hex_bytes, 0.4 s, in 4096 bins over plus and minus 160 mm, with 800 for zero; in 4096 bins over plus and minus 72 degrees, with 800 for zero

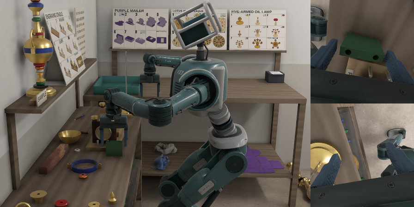R -27 561 2335, 1 100 1, 100 -1 -3, 84. L -170 614 1666, 0 100 -1, -100 0 -3, 87. Base. Camera 1420, 0 25 97, 100 -1 0

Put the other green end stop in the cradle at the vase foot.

8008008008008008003D8800801804800800800AAA800800800
